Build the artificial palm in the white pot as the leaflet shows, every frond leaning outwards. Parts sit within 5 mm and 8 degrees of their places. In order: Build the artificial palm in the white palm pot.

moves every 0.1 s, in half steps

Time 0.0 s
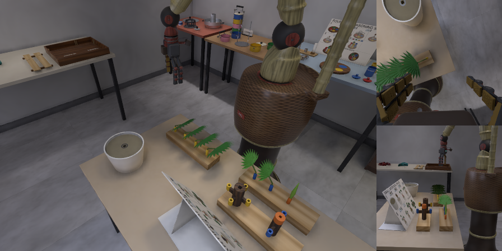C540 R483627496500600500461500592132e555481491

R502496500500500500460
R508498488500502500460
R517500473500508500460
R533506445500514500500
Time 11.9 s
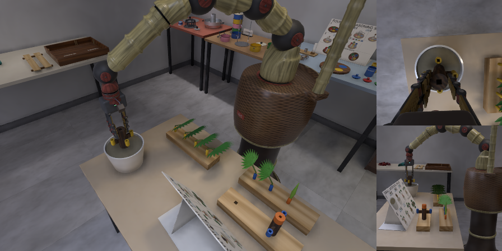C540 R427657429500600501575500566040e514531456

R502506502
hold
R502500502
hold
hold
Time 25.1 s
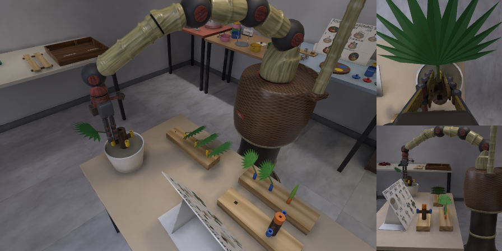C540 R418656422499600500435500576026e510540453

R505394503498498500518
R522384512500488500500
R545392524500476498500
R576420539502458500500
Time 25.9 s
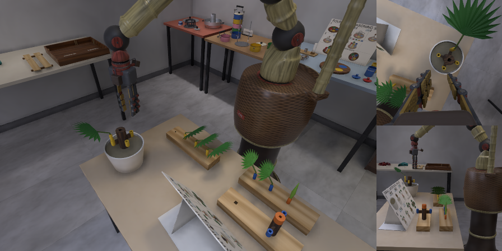C540 R444630434498600499406499535044e530504461

R612540561502434498500
R612548559502436498500
R612552557502436498500
R609558556502438500500
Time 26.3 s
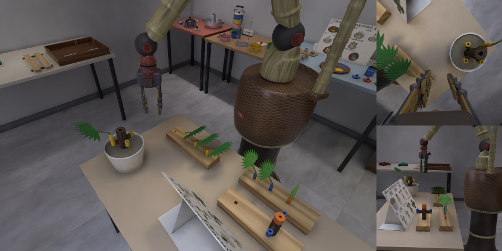C540 R466639445499600499400499491044e539496466

R605562554502440500500
R603568553502440500500
R598572550502442498500
R592576547502448498500
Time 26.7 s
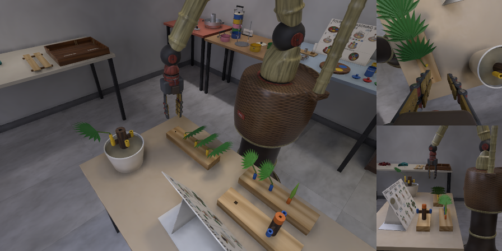C540 R487653455500600500413500451044e543496469

R576574541500456500500
R554564529500470500500
R531548517500482500500
R513524506
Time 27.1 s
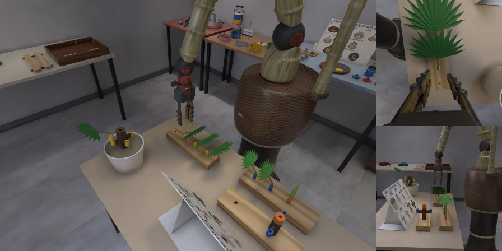C540 R498667461500600500426500432044e540502471

R507508503
R502498502500500500500
hold
hold
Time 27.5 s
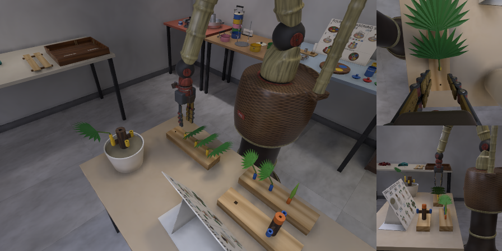C540 R499668461500600500427500431044e540502471

R500512500500500500490
R502532500
R502560500500498500500
R502576498
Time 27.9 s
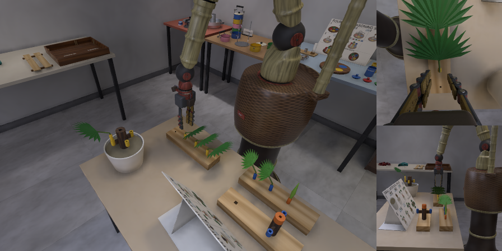C540 R499673461500600500427500431044e536507469

R502582500
R502574502
R502558502
R502540500
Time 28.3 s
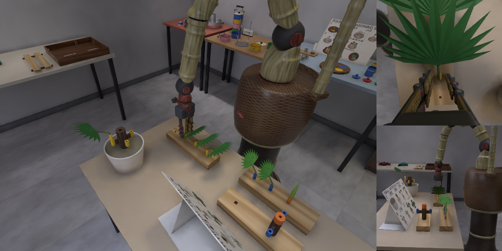C540 R499690461501600500428500431034e528520468

R502520500
R502506502
hold
R502496502500500500474
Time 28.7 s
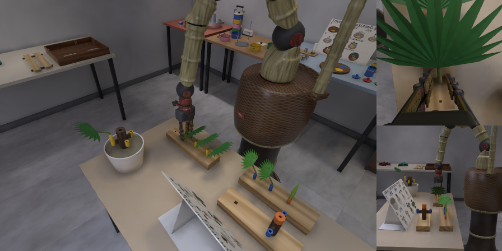C540 R499693461500600500428500431034e527523467

hold
hold
hold
hold
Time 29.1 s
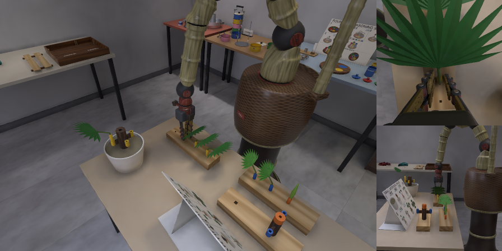C540 R499693461500600500428500431021e527523467

hold
hold
hold
R500498502500500500495
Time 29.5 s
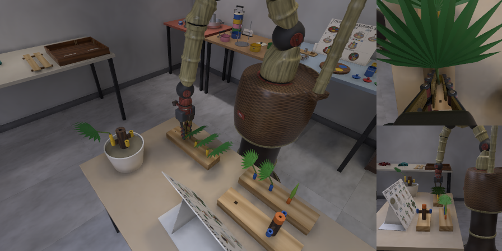C540 R499693461500600500428500431012e527523467

hold
hold
hold
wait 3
R502478502
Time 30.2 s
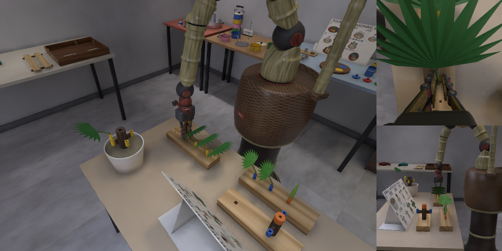C540 R499693461501600500428500431012e527523467

R500458500
R496436499500506502500
R489424498500514500500
R468406491500538500500
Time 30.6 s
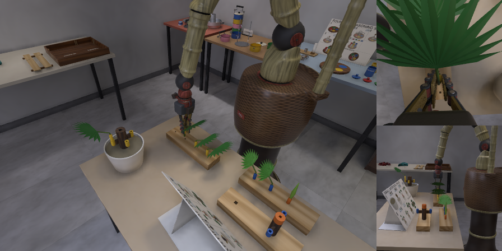C540 R497681460500600500423500436012e532514468

R444394484500562498504
R423394479500586498500
R412402475500598498500
R408414474500606500500
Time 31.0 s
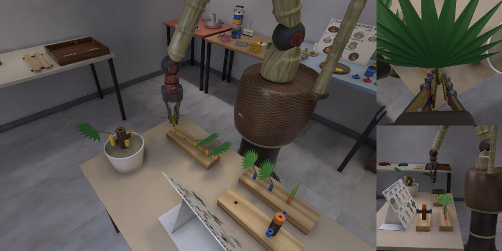C540 R482661456500600500401500490012e537503469

R408422474500606500500
R408430474500608500500
R408434474498608500500
R408444474498608500500
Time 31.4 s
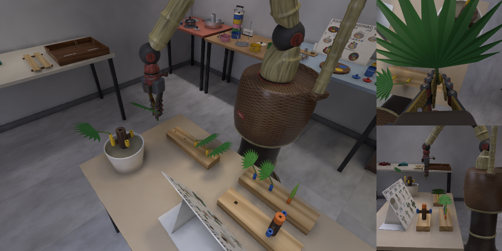C540 R463648451500600500420500560012e534502468

R408450474498608500500
R406454474500608500500
R408460474500606500500
R408468474500606502500
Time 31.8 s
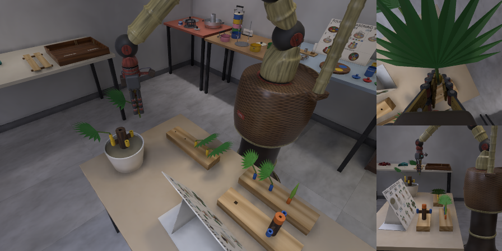C540 R446640446501600500473500596012e528507466

R410476473500608502500
R408486476500608502500
R410502475498604502500
R421526478498594502500
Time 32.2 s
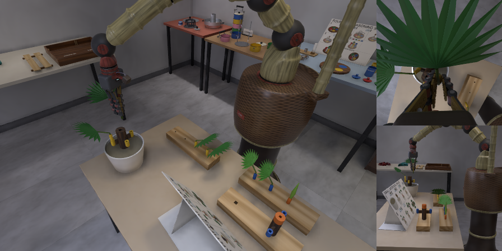C540 R425639441501600500551500586012e518519464

R436546481500578502500
R461554489500550502500
R483548495498524502500
R498528500498508502500
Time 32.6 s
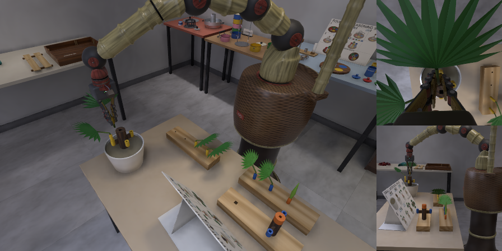C540 R417649438501600500575499566012e511533461

hold
hold
hold
hold
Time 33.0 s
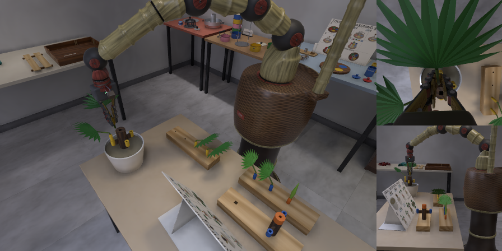C540 R417650439500600500575500566012e510534462

hold
hold
R504496499
hold
hold
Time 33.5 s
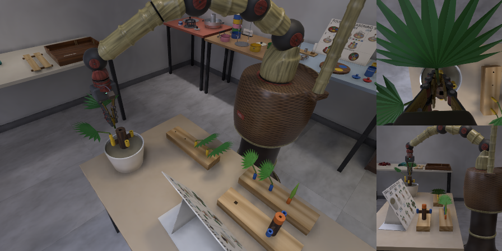C540 R417650438501600500575500566012e510534461

hold
hold
R506498501500502502500
R512498500500504502500
R514500500500506502500
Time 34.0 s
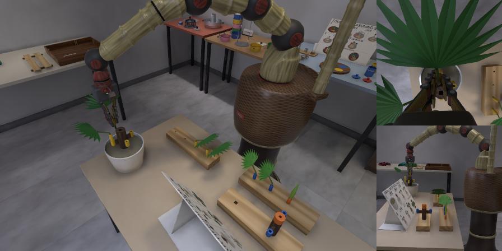C540 R418650438500600500576500565012e511533461

R514500500500506502500
R510504500
R506506499
R502508500
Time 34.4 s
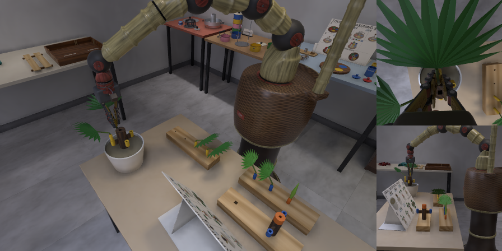C540 R420652438499600500578500563012e512532461

R502510500
R502508502
R504508501
R504508501
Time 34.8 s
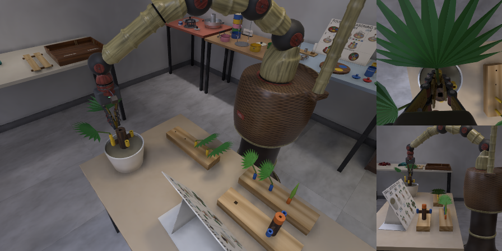C540 R420654438499600500578501563012e511533461

R504510501
R502510500
R502510500
R504508499
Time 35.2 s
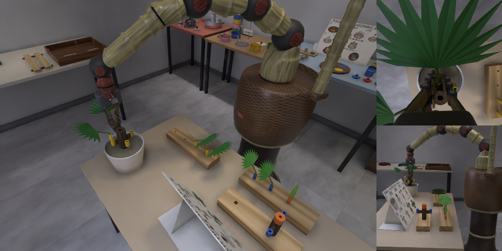C540 R420657438499600500578500563012e511535461

R504506501
R504508501
R502508502
R502506500
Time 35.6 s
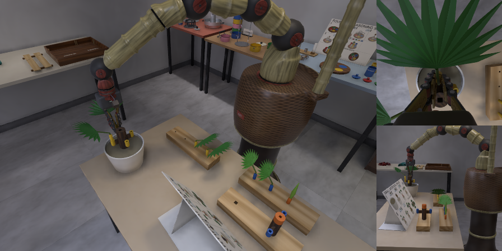C540 R420659438499600500578501563012e510536460

hold
hold
R504498499500500500514
R504496499
hold
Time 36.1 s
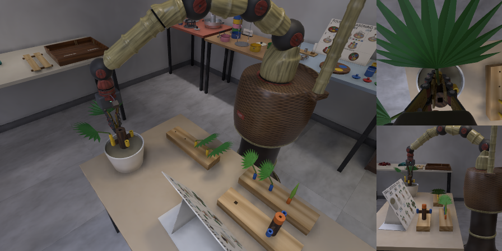C540 R420659438499600501578500563012e510537460

hold
hold
R502492502
R503476504
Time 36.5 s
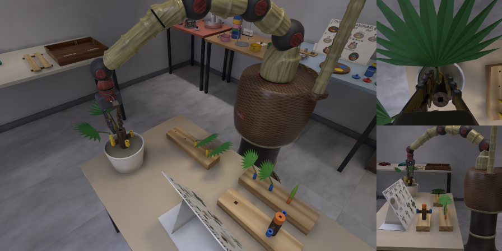C540 R420659438499600501578500563026e510536460

R502452502
R504416501
R508390501500496500518
R525380504500478500500
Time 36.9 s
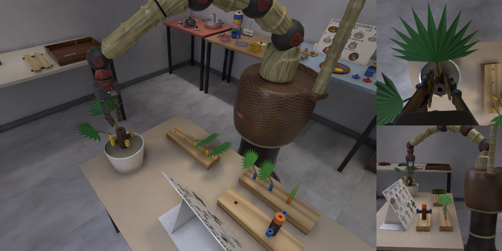C540 R420645438499600500577501563026e514527461

R548388506500454500500
R577416509500426500500
R595448509502408500500
R608482511504396497500
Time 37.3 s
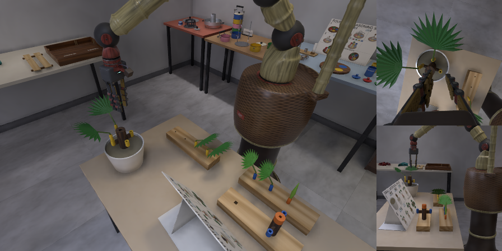C540 R433628439498600500542501591038e525508463

R608502511504392497500
R610520511502392498500
R608530513502392498500
R610536513502392498500
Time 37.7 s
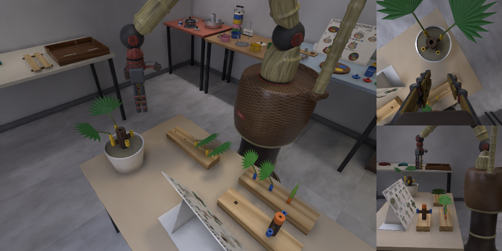C540 R454631441498600500470500595044e537498465

R610540513502392498500
R610546513502392500500
R608552513502392500500
R608558513502392498500
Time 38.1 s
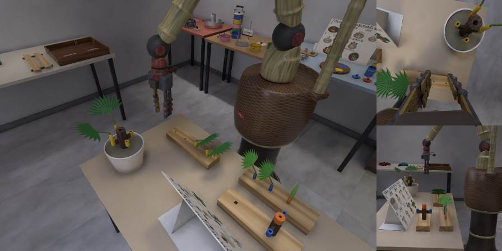C540 R476641443499600500413499549044e545493465

R608560511500392498500
R608566513500392498500
R606570514500394500500
R602574512500398500500
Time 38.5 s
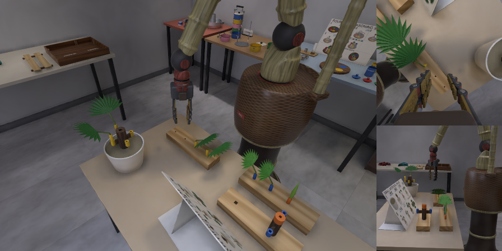C540 R498654444499600500403499477044e549495463

R591570510500408500500
R569560510500432498500
R544546506500458498500
R519524505500480500500
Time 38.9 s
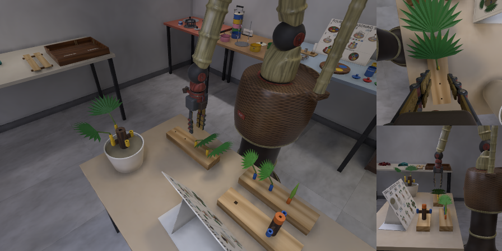C540 R511666445500600500424500435044e547500460

hold
hold
hold
hold
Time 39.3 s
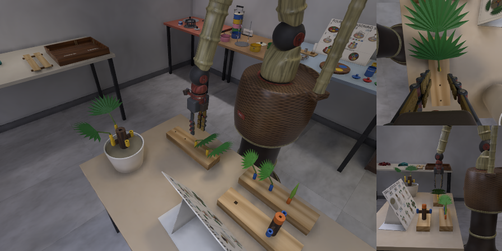C540 R513668446500600500427500431044e547501460

R500498502
hold
R500498502
hold
R501498504
hold
R500498502
hold
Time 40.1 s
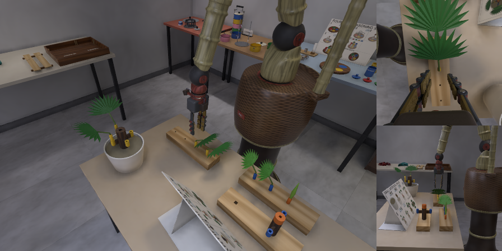C540 R512668446500600500427500431044e547501460

R500506502500500500490
R500520502
R501544504500498500500
R500568502
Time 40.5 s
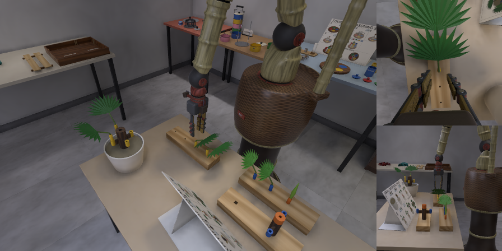C540 R512673446500600500428500431038e544504459

R500582502
R500578502
R502566502
R502550502
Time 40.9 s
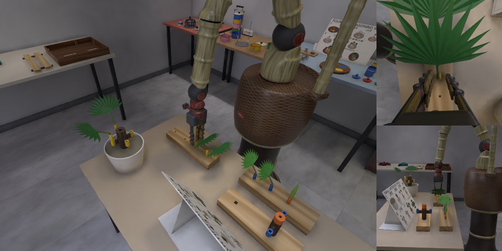C540 R512689446501600500428501431034e536518455

R500532502
R501512504
hold
hold
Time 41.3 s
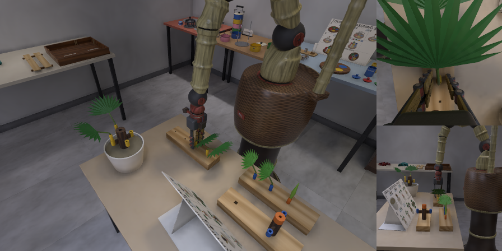C540 R512693446500600500428500431034e534522455

R502498502500500500474
hold
hold
R500496502
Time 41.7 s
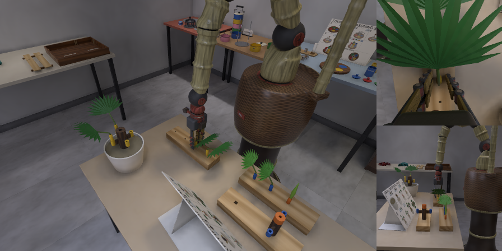C540 R512694446500600500428500431034e534522454

hold
hold
hold
hold
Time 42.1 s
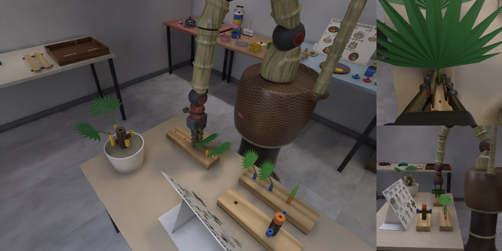C540 R512693446500600500428500431013e534522455

hold
hold
R500496502500500500495
hold
hold
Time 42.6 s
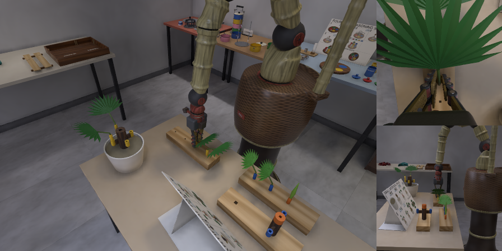C540 R512693446500600500428500431013e534522455

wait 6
R500496502
hold
hold
R500478502
R500460502
R498440500
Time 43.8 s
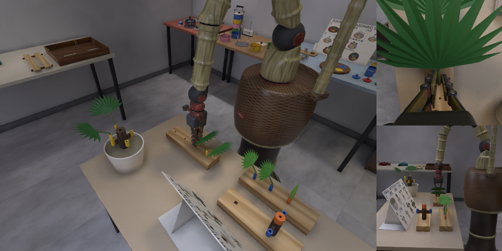C540 R512689446500600500428500431012e535518455

R492430499
R470414491
R448404483
R424404473500502498500
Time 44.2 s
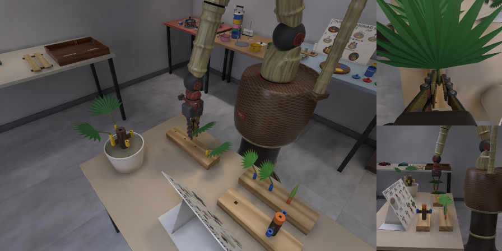C540 R505672443500600500428500431012e542507458

R411414467
R400424465500502500500
R396432464500502500500
R394438462
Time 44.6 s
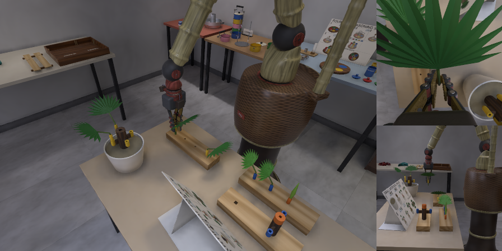C540 R485657436501600500427501432012e541502459

R391446460498504500500
R389452461
R387456459
R385462460500502502500
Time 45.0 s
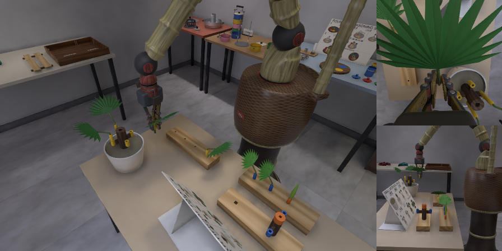C540 R465649429501600500426501433012e534506457

R385470460
R389482461498502502500
R400496465498502502500
R429512476498502502500
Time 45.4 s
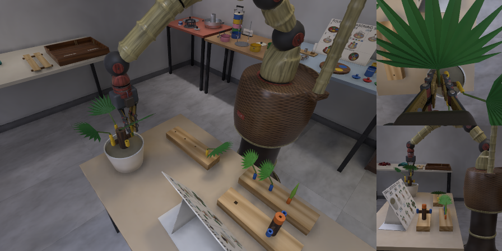C540 R440646420501600501424501435012e524517453

R459522487
R485516497
hold
hold
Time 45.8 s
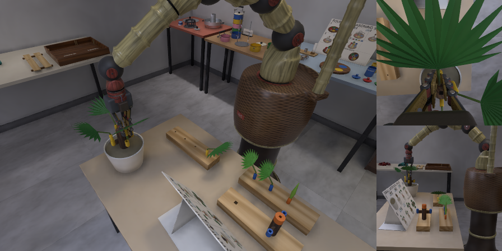C540 R437649419500600500424500435012e521523452

hold
hold
hold
hold
